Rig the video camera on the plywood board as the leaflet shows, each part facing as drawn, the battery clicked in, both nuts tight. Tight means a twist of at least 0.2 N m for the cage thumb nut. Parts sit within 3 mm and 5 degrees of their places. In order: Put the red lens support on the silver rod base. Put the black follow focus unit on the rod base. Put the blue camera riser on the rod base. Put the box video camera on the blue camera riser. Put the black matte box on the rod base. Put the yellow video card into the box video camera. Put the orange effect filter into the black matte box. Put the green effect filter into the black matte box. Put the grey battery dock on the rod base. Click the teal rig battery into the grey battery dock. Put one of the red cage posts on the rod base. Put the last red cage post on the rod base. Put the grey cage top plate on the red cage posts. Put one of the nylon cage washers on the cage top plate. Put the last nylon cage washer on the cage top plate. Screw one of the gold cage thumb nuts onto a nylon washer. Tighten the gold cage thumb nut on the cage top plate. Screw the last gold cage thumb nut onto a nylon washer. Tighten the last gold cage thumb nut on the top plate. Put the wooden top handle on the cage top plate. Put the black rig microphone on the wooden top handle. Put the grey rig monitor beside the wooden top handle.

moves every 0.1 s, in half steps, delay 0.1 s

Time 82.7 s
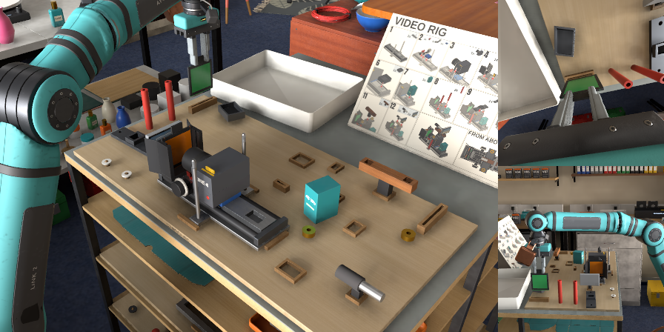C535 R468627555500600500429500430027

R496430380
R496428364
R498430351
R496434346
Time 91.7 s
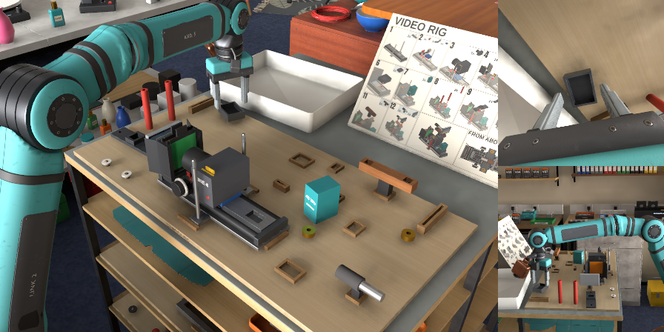C535 R488653544500600500410500457065

R498534499
R498520499
hold
hold
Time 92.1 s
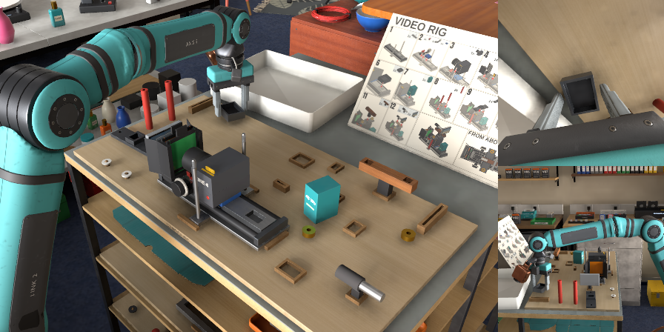C535 R488659544499600500410499457065

R499498497500500500460
R499498497500500500460
R498498499500500500460
R498498499500500500490
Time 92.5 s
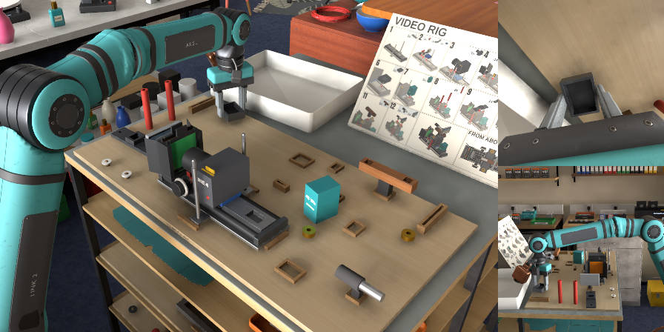C535 R488659543499600500410499457049

R498498499500500500490
R498498499500500500490
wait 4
R499478497
R499454493
R503422474501506498500
R506400451501514498500
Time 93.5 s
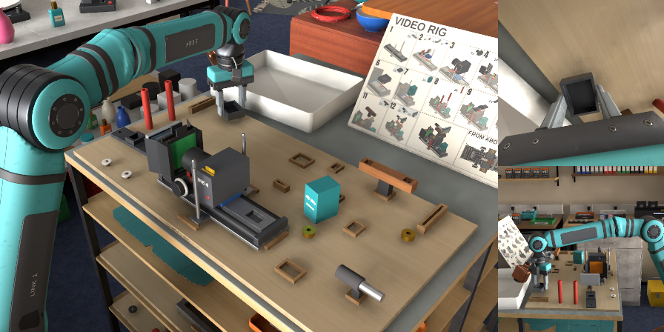C535 R488657544499600500410499457049

R509390419501526498500
R512392393500534500500
R516402373500540500500
R518412360500544500500
